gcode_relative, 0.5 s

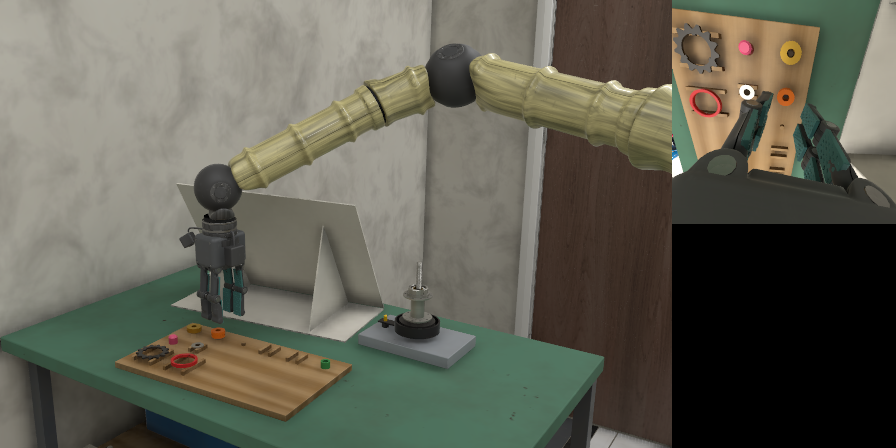R 871 -476 78, 0 1 -100, -63 -78 -1, 40. Base. Camera 602 862 614, 4 -96 -27, -100 -4 0

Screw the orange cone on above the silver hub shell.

G91 G1 X5.2 Y-1.6 Z-4.4 A0.2 B0.3 C0.1 S39.8
